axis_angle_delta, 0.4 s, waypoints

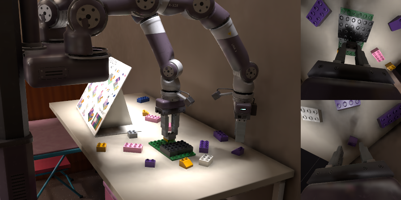R 540 -324 70, 0 0 -100, 65 76 0, 50. L 357 -171 61, 0 -1 -100, -100 -1 0, 30. Base. Camera -235 -1084 481, 47 84 -27, 87 -48 2

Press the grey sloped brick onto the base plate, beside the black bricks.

right position: 0.0 0.1 0.0
left position: 0.0 0.1 -0.2; gripper: 2.1
base: 0.0 0.0 0.0
